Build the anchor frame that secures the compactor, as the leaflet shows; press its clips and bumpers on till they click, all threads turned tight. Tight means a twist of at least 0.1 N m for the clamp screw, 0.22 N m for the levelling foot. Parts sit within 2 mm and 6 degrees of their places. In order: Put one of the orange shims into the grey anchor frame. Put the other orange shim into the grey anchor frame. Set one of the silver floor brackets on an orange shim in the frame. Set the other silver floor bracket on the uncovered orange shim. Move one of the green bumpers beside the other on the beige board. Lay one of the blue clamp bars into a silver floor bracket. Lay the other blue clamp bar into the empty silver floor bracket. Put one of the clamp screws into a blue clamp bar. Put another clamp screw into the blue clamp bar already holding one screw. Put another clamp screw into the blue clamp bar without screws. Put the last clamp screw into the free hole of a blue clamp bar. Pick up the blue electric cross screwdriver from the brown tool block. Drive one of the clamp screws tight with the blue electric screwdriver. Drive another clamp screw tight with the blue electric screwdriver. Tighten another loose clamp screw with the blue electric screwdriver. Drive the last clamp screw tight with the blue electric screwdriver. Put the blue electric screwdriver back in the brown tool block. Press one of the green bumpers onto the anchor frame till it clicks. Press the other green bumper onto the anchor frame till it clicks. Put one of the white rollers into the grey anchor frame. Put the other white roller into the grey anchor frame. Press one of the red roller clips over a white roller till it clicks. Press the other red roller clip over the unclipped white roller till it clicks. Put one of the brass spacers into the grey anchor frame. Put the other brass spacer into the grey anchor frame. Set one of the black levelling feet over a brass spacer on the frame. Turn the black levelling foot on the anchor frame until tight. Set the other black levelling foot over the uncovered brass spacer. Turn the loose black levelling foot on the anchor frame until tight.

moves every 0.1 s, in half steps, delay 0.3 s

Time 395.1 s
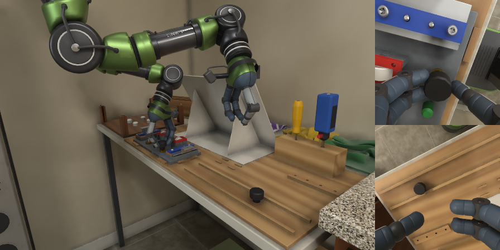C516 R531541396500600500475500597028t500477630i512522631m488522631e443494391 L475576465501600500416501445025t500523645i512481646m488481646e410486477

L496498501502642500500
L496498501502642500500
L498498502502642500500
L498498502502642502500
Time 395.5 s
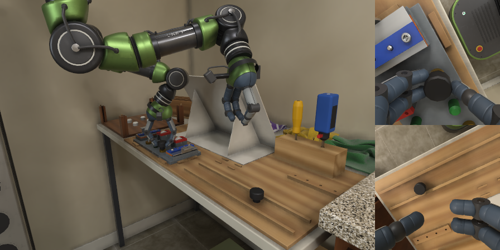C516 R531541396500600500475500597028t500477630i512522631m488522631e443494391 L475576465500600500402501519026t500524645i512481646m488481646e413484473

L498498502502642500500
L498498502502642500500
L498498502500642500500
L498498502500642500500
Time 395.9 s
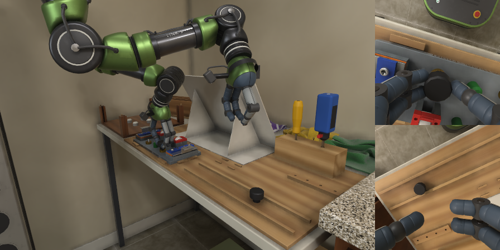C516 R531541396500600500475500597028t500477630i512522631m488522631e443494391 L475576465500600500443500582026t500524645i512481646m488481646e406488470

L498498502500642500500
L498498502502642498500
L498498502500642498500
L498498502500640498500
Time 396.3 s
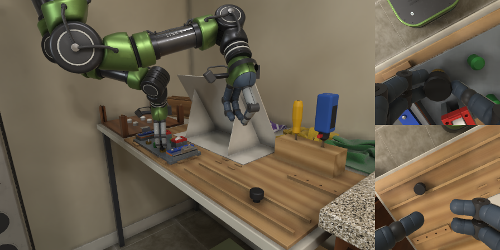C516 R531541396500600500475500597028t500477630i512522631m488522631e443494391 L475576465499600499516501599026t500523645i512481646m488481646e393492473

L498498502500634498500
L498498502500626498500t500488497i500510497m500510497
L498498502501596496500t500486496i500511496m500512497
Lt500485495i500512496m500512496
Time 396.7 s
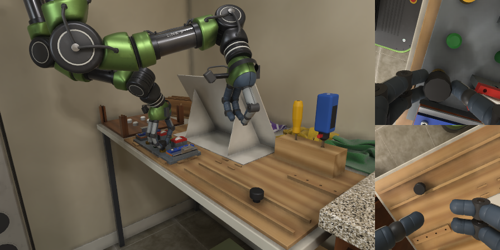C516 R531541396500600500475500597028t500477630i512522631m488522631e443494391 L475576465498600500580501560026t500524645i512481646m488481646e381494477

Lt500486495i500511496
Lt500490497i500508497m500509497
Lt500489497i500509497
L498498500500502500500t500490497i500508497
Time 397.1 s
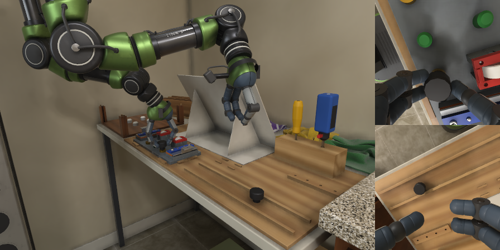C516 R531541396500600500475500597028t500477630i512522631m488522631e443494391 L475576465500600501599500515025t500523645i512481646m488481646e376495478

hold
hold
hold
Lt500494498i500505498m500506498
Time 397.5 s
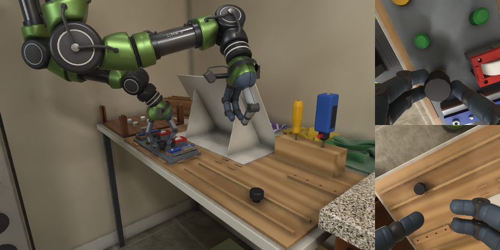C516 R531541396500600500475500597028t500477630i512522631m488522631e443494391 L475576465500600501599500513026t500523645i512481646m488481646e376495478

Lt500498500i500501500m500501500
Lt500501500i500499500m500499500
Lt500502500i500498500m500498500
Lt500503500i500497500m500497500
Lt500503500i500497500m500496500
Li500497500
Lt500501500i500496500m500496500
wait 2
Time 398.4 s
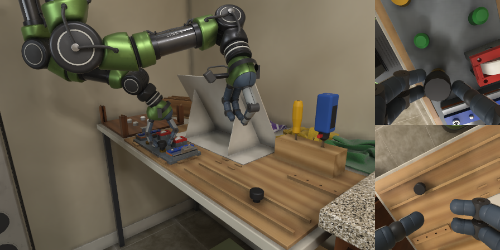C516 R531541396500600500475500597028t500477630i512522631m488522631e443494391 L475576465500600501599500513034t500528645i512477646m488477647e376495479

L498500502500488500500
L498500502500458500500
L498498500500422500500
L498498500500392500500
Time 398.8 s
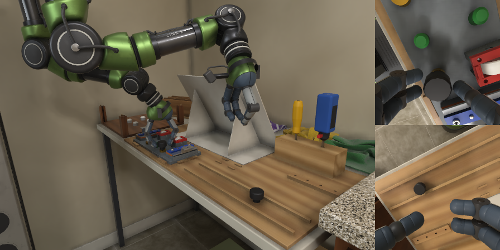C516 R531541396500600500475500597028t500477630i512522631m488522631e443494391 L475576465500600501599500513037t500528645i512474646m488474647e376495479

L500498500500374498500
L502498500502364498500
L502498500502360498500
L502496500502358498500
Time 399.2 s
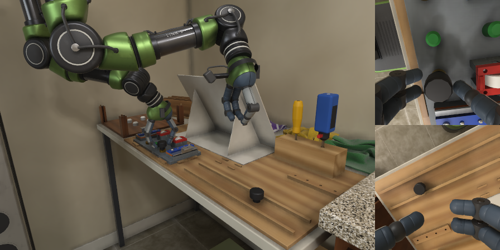C516 R531541396500600500475500597028t500477630i512522631m488522631e443494391 L474576465499600500586501550038t500528645i512473646m488473647e381494477

L500496500502358498500
L498496500502358500500
L498498502502358500500
L498498502502358502500
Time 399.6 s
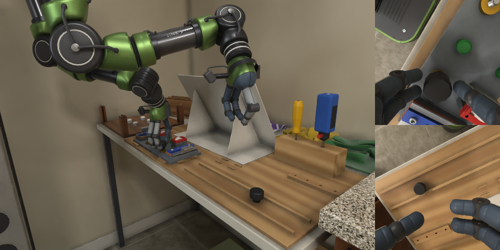C516 R531541396500600500475500597028t500477630i512522631m488522631e443494391 L475576465500600499529501596038t500528645i512473646m488473647e393492472

L498498502502358502500
L498496502500358502500
L496496501500360500500
L495496503500360500500
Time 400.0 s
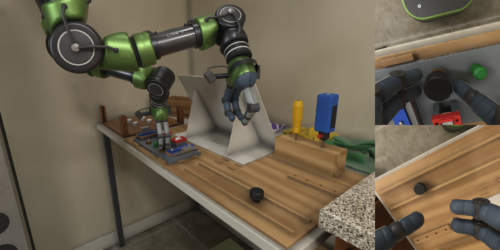C516 R531541396500600500475500597028t500477630i512522631m488522631e443494391 L475576465501600500454501589038t500528645i512473646m488473647e407487470

L495498503500360502500
L497498504500358502500
L498498502500358502500
L496498501500358502500
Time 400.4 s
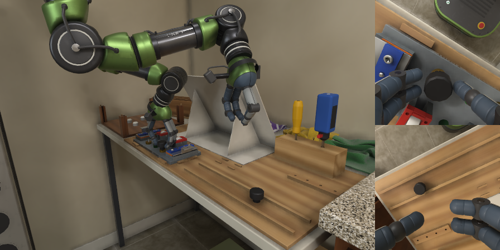C516 R531541396500600500475500597028t500477630i512522631m488522631e443494391 L475576465501600500405501532038t500528645i512473646m488473647e413485473

L496498499500358500500
L496498499500358500500
L496498499498358500500
L496498501498358500500
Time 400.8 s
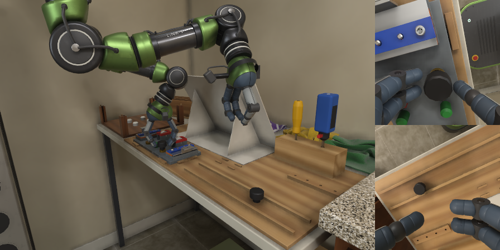C516 R531541396500600500475500597028t500477630i512522631m488522631e443494391 L475576465500600501410501457038t500528645i512473646m488473647e410486478

L496498501498358500500
L496498501498358500500
L494498499498360500500
L494498499500360498500
